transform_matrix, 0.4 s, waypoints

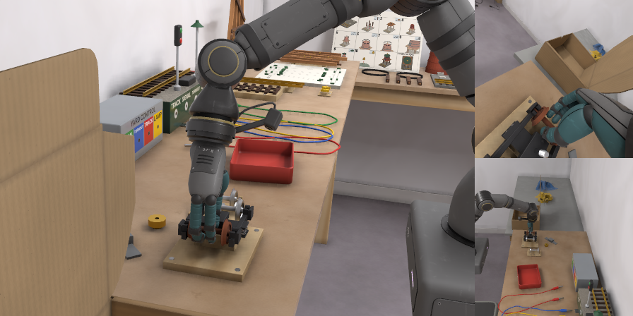R 454 202 56, 0 -21 -98, 1 98 -21, 17, tips 13 25 104, 18 54 105, 3 54 105. Base. Camera 274 865 404, 21 -92 -34, -97 -23 5
matrix: -1.000 0.007 -0.001 0.454 0.007 0.977 -0.211 0.202 0.000 -0.211 -0.977 0.056; gripper: 0.017; thumb: 0.013 0.025 0.104; index: 0.018 0.054 0.105; middle: 0.003 0.054 0.105
base: 0.000 0.000 0.000

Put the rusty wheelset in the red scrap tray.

matrix: -1.000 0.007 -0.001 0.454 0.007 0.977 -0.211 0.201 -0.001 -0.211 -0.977 0.057; gripper: 0.007; thumb: 0.013 0.029 0.104; index: 0.018 0.048 0.105; middle: 0.003 0.049 0.105
